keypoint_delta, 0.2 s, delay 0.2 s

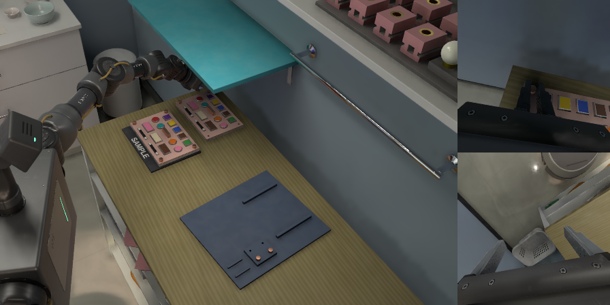R -55 1032 348, 0 100 0, -14 0 99, 110. L -81 1241 1667, 63 68 38, 52 0 -85, 12. Base. Camera 1289, 0 69 72, 100 0 0

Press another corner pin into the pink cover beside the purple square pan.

R500500500 L501513500493501510505501490 B500500500
